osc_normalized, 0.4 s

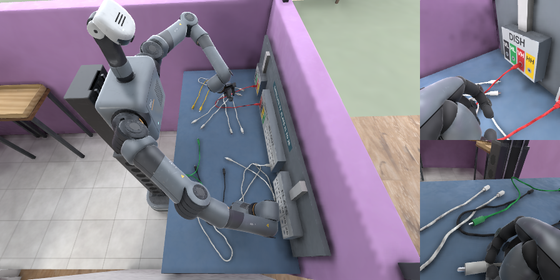R 445 -407 12, -24 -34 -91, -71 70 -7, 0, tips 16 37 107, 24 53 108, 6 44 68, -13 41 61. L 481 262 137, 39 -13 -91, -12 -99 9, 6, tips 18 -31 107, 25 -62 109, 6 -44 75, -13 -40 67. Base. Camera 372 -569 984, -3 53 -85, 100 -1 -4

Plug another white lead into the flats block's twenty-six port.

[0.116, -0.075, 0.364, -0.011, -0.034, 0.539, 1.00, -0.006, -0.029, 0.020, 0.003, 0.024, 0.025, 0.000, 0.000, -0.018, 0.000, 0.006, -0.015, 0.000, 0.000, 0.000, 0.000, 0.000, 0.000, 0.88, 0.000, 0.000, 0.000, 0.000, 0.000, 0.000, 0.000, 0.000, 0.000, 0.000, 0.000, 0.000, 0.000, 0.000, 0.000]
